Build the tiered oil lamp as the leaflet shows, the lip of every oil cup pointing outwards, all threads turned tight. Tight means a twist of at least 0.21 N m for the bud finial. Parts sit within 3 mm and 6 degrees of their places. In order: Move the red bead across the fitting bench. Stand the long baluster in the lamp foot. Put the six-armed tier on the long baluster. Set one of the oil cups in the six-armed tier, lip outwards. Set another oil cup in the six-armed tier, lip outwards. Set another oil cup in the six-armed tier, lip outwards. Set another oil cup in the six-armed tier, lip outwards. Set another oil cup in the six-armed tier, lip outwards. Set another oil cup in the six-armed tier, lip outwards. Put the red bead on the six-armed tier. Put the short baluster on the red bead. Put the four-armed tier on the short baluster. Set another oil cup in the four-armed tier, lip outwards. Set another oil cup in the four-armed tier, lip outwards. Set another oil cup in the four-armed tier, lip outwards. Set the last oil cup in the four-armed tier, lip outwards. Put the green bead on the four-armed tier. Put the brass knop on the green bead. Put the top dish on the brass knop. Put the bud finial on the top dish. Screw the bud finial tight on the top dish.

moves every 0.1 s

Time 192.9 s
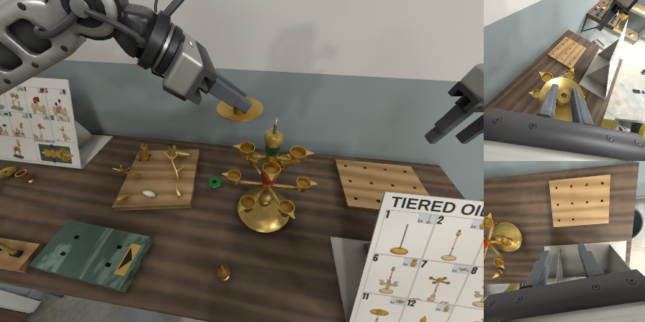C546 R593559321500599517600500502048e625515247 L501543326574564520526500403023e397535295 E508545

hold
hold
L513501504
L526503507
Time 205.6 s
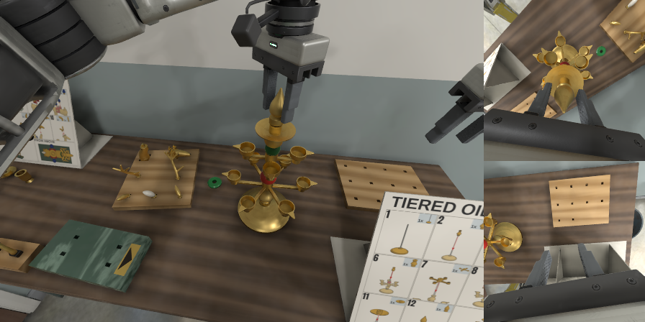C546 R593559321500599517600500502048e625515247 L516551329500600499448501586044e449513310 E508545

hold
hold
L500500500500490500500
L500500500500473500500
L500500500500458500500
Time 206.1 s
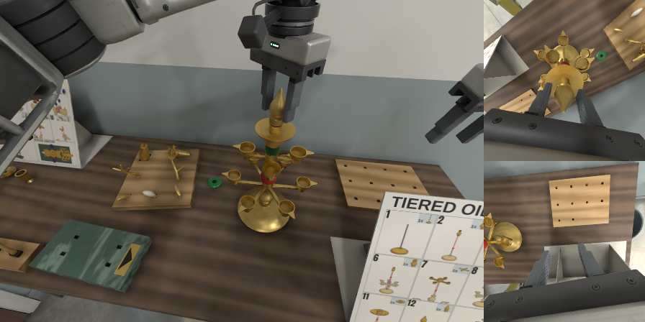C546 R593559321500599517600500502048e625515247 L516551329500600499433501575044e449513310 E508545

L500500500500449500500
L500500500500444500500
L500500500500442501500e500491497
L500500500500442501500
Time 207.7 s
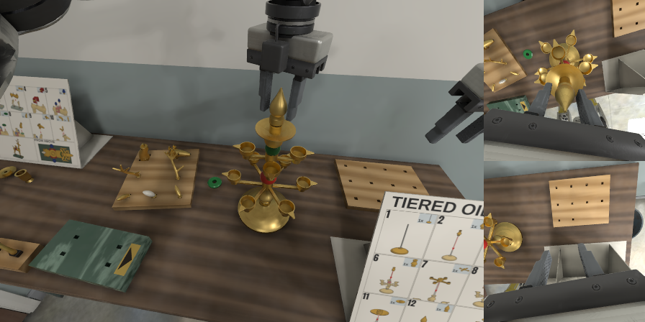C546 R593559321500599517600500502048e625515247 L516551330500600499586500449044e448500306 E508545

L500500500500442500500e502487494
L500499500500442500500
L500499500500442501500
L500500500500442501500
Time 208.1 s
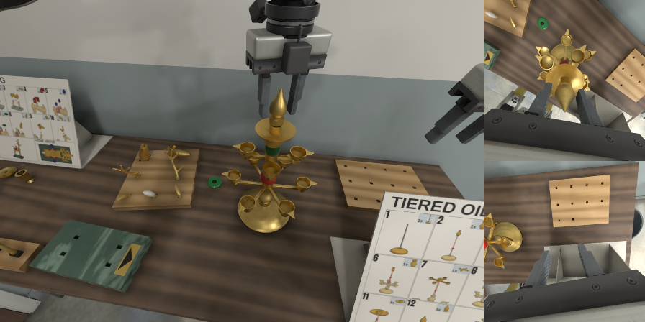C546 R593559321500599517600500502048e625515247 L516551330500600499594500534044e449495303 E508545

L500500500500442500500
L500500500500448500500
L500500500500458500500
L500500500500472501500
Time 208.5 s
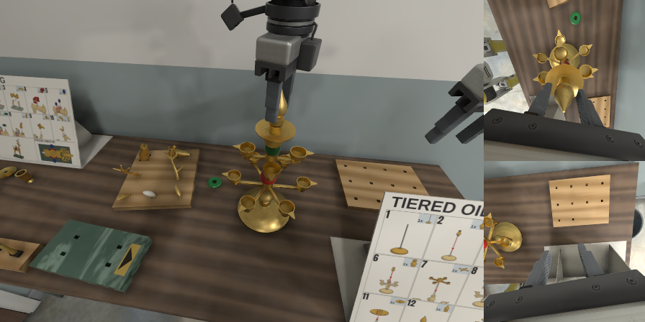C546 R593559321500599517600500502048e625515247 L516551330500600500544500590044e450491301 E508545

L500500500500488501500
hold
hold
L500500500500500500460
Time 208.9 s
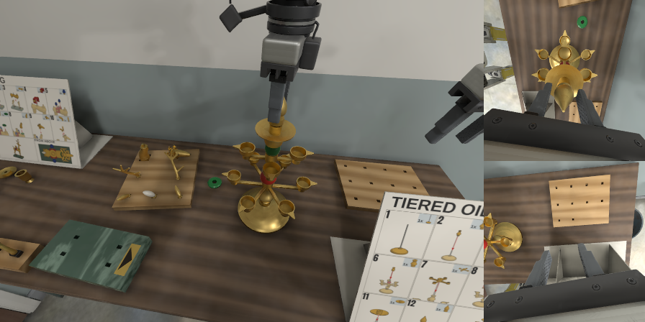C546 R593559321500599517600500502048e625515247 L516551330499600499534501594044e451490300 E508545

L500500500500500500460
L500500500500500500464
hold
L500500500500503499500
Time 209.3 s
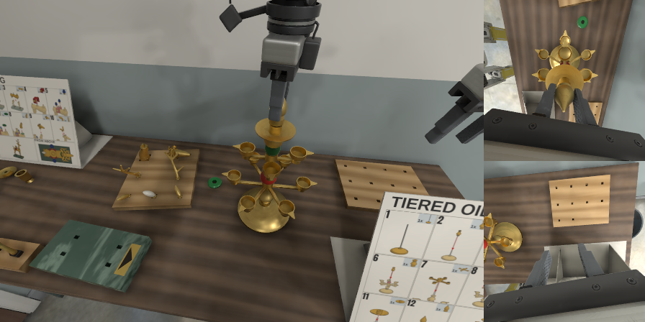C546 R593559321500599517600500502048e625515247 L516551330499600499534501594031e451491300 E508545

L500500500500518499500
L500500500500534500500
L500500500500546500500
L500500500500553499500
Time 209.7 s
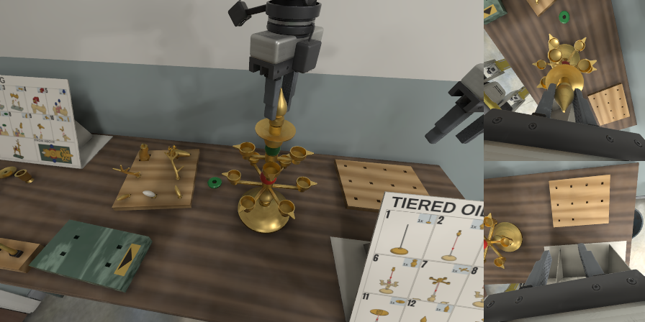C546 R593559321500599517600500502048e625515247 L516551330499600500578501562031e450493302 E508545

L500500500500557499500
L500500499500557499500e497508504
L500500499500557499500
L500500499500557499500
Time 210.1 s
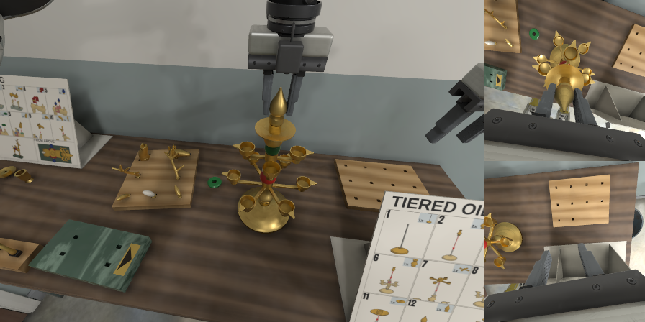C546 R593559321500599517600500502048e625515247 L516551330499600500598501481031e449497304 E508545

L500500499499557499500
L500500499499557499500
L499500499499557499500
L499500499499557499500
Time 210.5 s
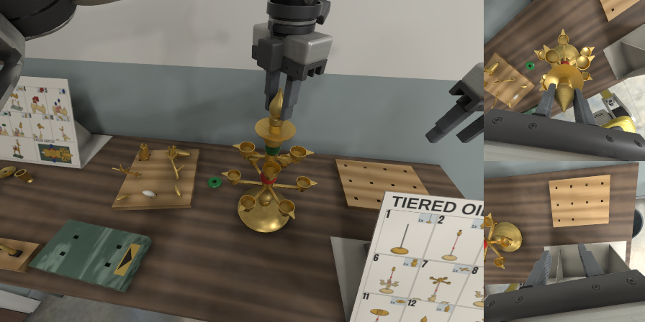C546 R593559321499599517600500502048e625515247 L516551330500600501550501413031e448502306 E508545

L499500499499557499500
L499500499499557499500e499506503
L499500499499557500500
L499500499499557500500
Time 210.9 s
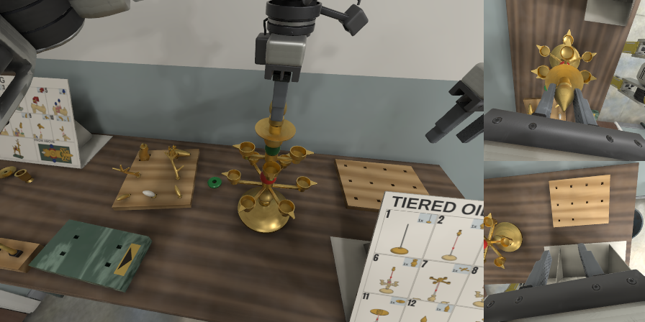C546 R593559321500599517600500502048e625515247 L517551329501600501467501406031e448505308 E508545

L499500499499558500500
L499500500499558501500
L499500500499557501500
L499500500499557501500
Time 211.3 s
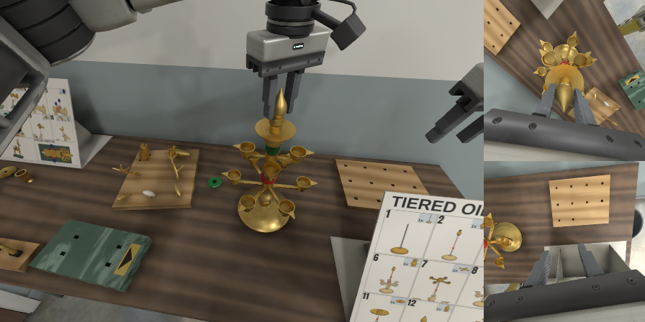C546 R593559321500599517600500502048e625515247 L516551329501600500407501464031e448509309 E508545

L499500500500557501500
L500500500500557501500
L500500500500557501500
L500500500500555500500e500501500
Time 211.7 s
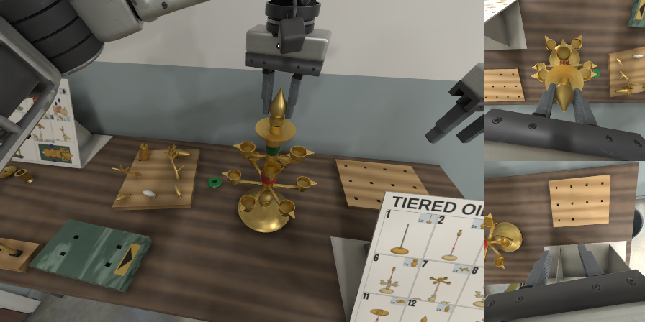C546 R593559321500599517600500502048e625515247 L516551329501600499412501547031e449512310 E508545

L500500500500546500500
L500500500500535500500
L501500500500520500500
hold
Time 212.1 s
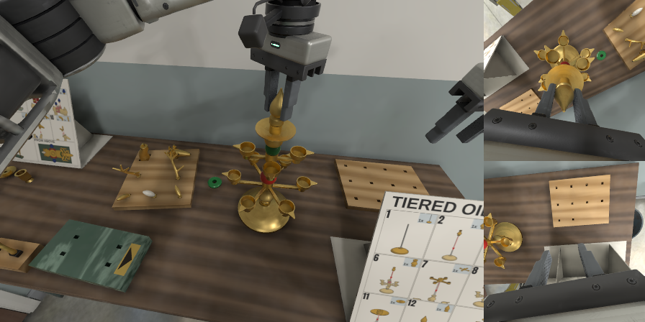C546 R593559321500599517600500502048e625515247 L516551329500600499440501580031e449513310 E508545

hold
L501500499500500500513
hold
L500500500
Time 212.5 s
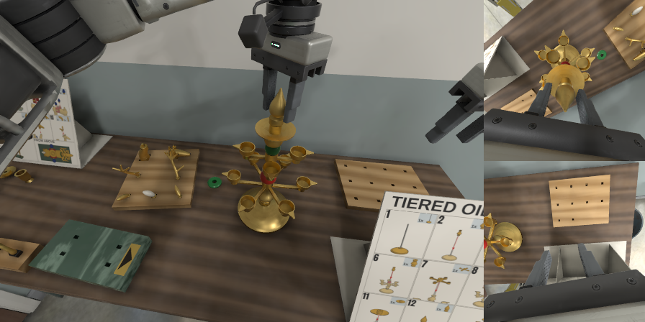C546 R593559321500599517600500502048e625515247 L517551329500600499440501580044e449513310 E508545

hold
L499500500500497500500
L500500500500482500500
L500500500500465500500
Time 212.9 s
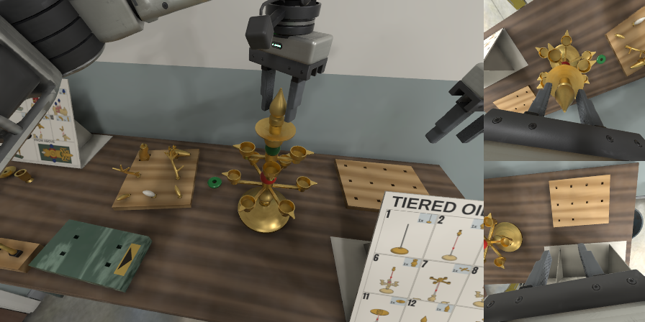C546 R593559321500599517600500502048e625515247 L516551329500600499426501567044e449512310 E508545

L500500500500453500500
L500500500500446501500
L500500500500443501500
L500500500500442500500
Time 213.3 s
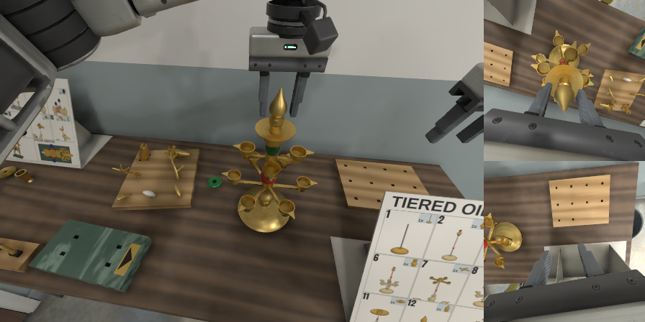C546 R593559321500599517600500502048e625515247 L516551329500600499400500493044e449510310 E508545

L500500500500442500500
L500500501500443500500
L500500501500443500500e499490497
L500500500500442500500
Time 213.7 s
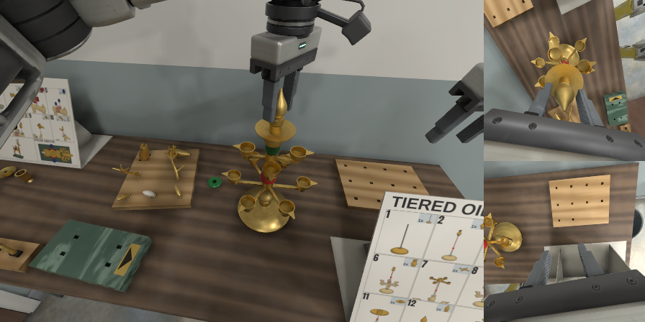C546 R593559321500599517600500502048e625515247 L516551329500600499441500419044e448508309 E508545

L500500500500442500500
L500500500500443500500
L500500500500443500500
L500500500500442501500
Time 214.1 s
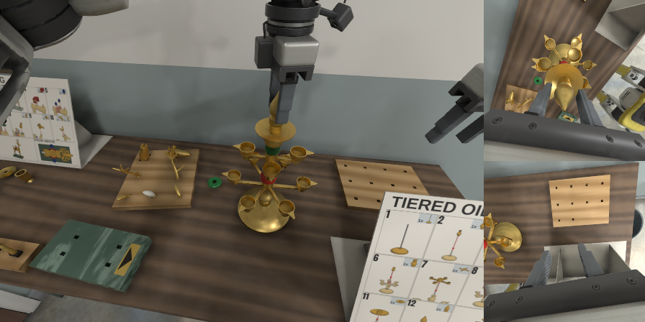C546 R593559321500599517600500502048e625515247 L516551329500600500524500403044e448504308 E508545

L500499500500442501500
L500500500500443500500
L500500501500443500500e499488494
L500500500500442500500
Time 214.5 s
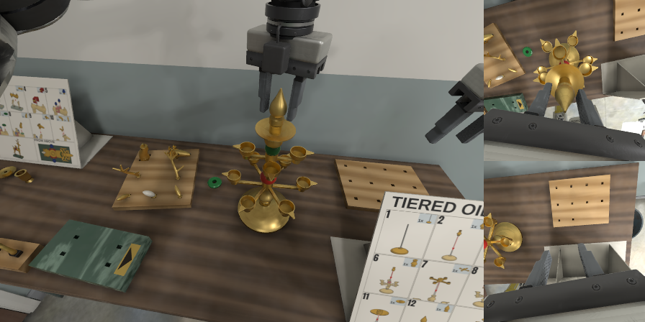C546 R593559321500599517600500502048e625515247 L516551330500600499589500455044e448500306 E508545

L500499500500442501500
L500500500500443501500
L500500500500443500500
L500500500501442500500
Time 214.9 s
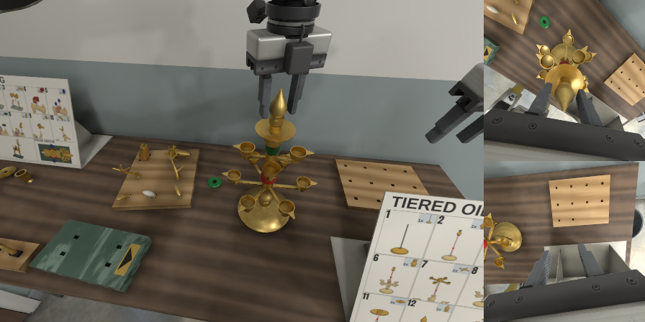C546 R593559321500599517600500502048e625515247 L516551329500600499592500539044e449496304 E508545

L499500500500442501500
L500500500500445500500
L500500500500454500500
L500500500500465500500
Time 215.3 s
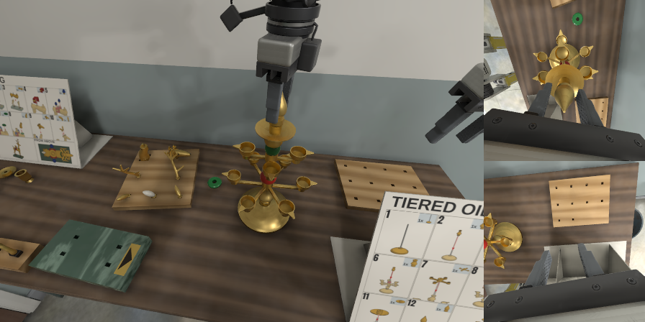C546 R593559321500599517600500502048e625515247 L516551329500600499540501592044e450492301 E508545

L500499500500480500500e503493495
hold
hold
hold
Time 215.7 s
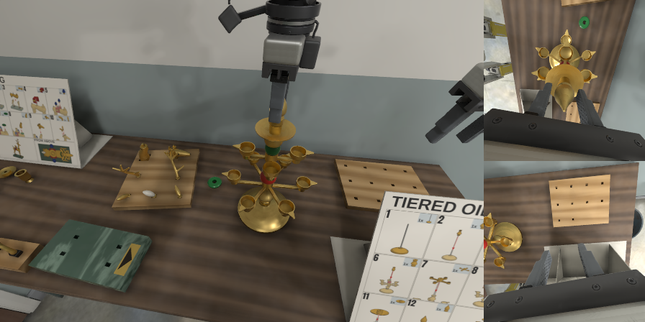C546 R593559321500599517600500502048e625515247 L516551329500600500529500596044e451490300 E508545

L500500500500500500460
L500500500500500500460
L500500500500500500469
hold
L500500500500509500500
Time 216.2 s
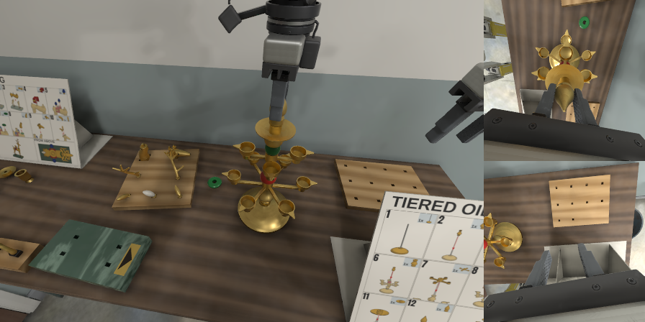C546 R593559321500599517600500502048e625515247 L516551329500600500529500596031e451490300 E508545

L500500500500526500500
L500501500500542500500
L500501500500552500500
L500501500500556500500
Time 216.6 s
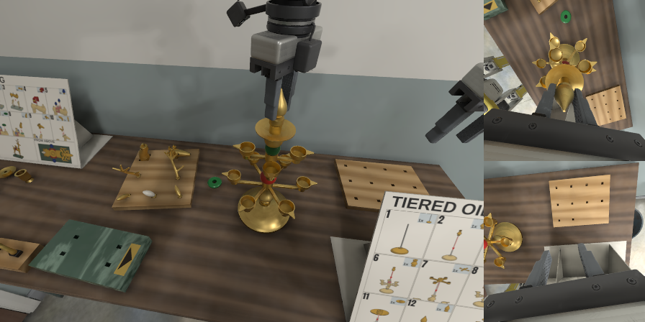C546 R593559321500599517600500502048e625515247 L516551330500600500576500565031e450493302 E508545

L500501500500557500500
L500501500500557500500
L500501499499558500500
L500501499499558500500
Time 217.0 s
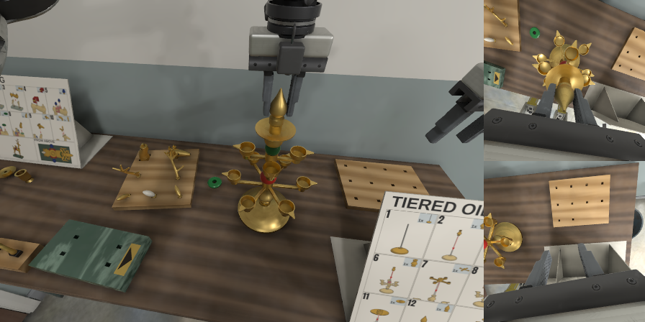C546 R593559321500599517600500502048e625515247 L516551330500600500599500485031e449499305 E508545

L500501499499557500500
L500501499500557499500e497506503
L500501499499558499500
L500501499499558500500
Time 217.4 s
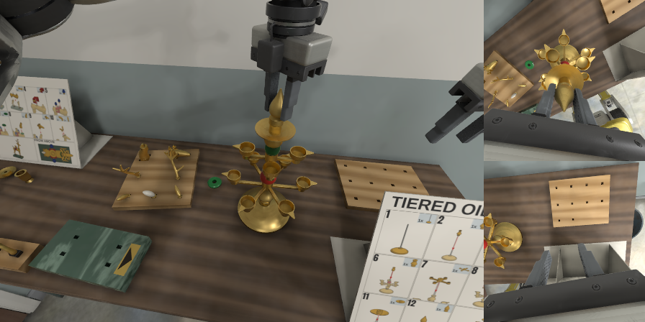C546 R593559321500599517600500502048e625515247 L516551330500600500552500415031e448502307 E508545

L499501499499558500500
L499501499499558500500
L499501499499557500500
L500501499499557500500
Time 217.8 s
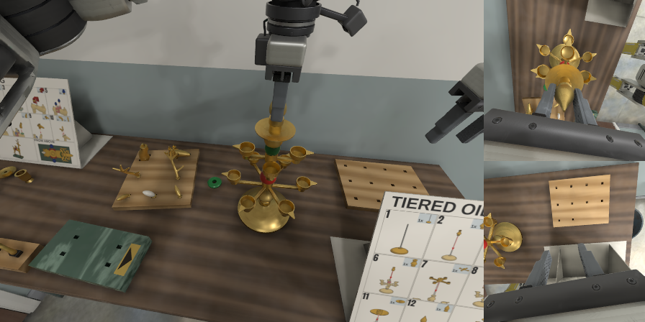C546 R593559321500599517600500502048e625515247 L516551329500600500469500405031e448506308 E508545

L500501499499558500500
L500501499499558500500
L500501499499558500500
L500501499499558500500e501504501
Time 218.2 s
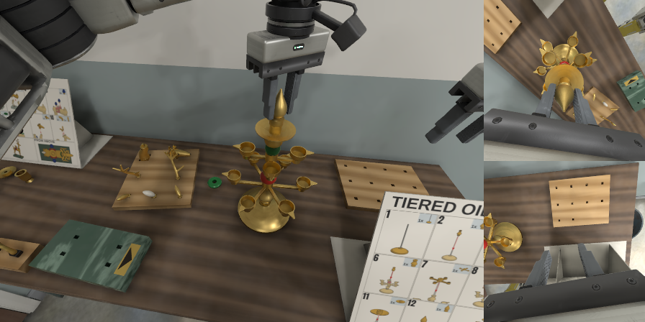C546 R593559321500599517600500502048e625515247 L516551329501600500407500463031e448510310 E508545

L500501499500557500500
L500501499500557500500
L500501499500557500500
L500501499500552500500
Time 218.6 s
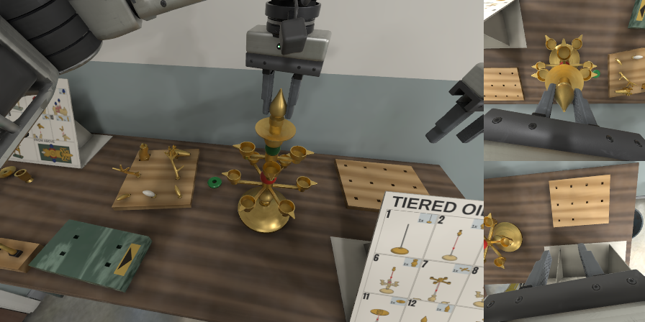C546 R593559321500599517600500502048e625515247 L516551329500600500411500546031e448512310 E508545

L500501499500542500500
L500501499500528500500
L501501499500513500500
hold
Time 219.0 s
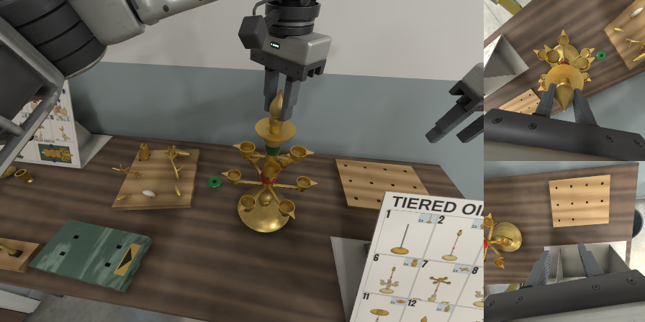C546 R593559321500599517600500502048e625515247 L516551329500600500439500579031e449513310 E508545

hold
hold
L500501499500500500513
hold
hold
